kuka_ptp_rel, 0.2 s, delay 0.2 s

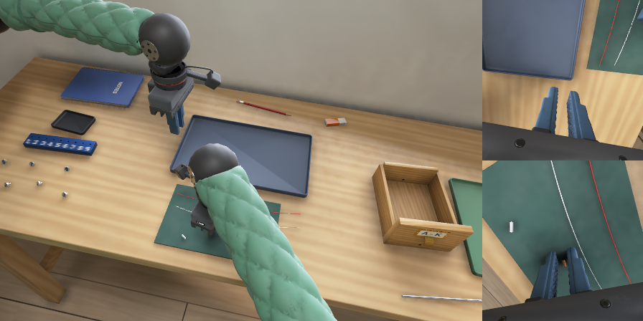R joints 91 19 -87 109 91 -92 -38, 637 115 16, 0 0 -100, 78 62 0, 14. L joints 112 63 -96 120 105 -97 12, 637 315 151, 0 0 -100, -70 -71 0, 14. Torso joints 448. Camera 498 -210 678, 33 55 -77, 89 -46 5

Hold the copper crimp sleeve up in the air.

R: GRIP(11.0)
